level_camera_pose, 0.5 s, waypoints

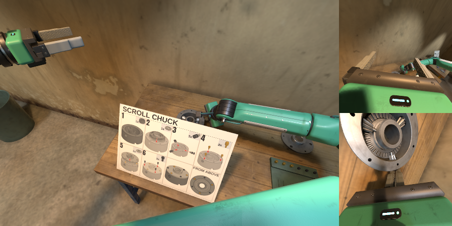R 186 645 512, -18 85 50, -27 -53 80, 5. L -247 182 405, 80 7 60, 60 -14 -79, 110. Base. Camera 690, 0 76 64, 100 0 0
R547661378482585550473447580005 L438546351580507560560486421110 B500500500

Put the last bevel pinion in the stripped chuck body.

R546661377481585549473447580008
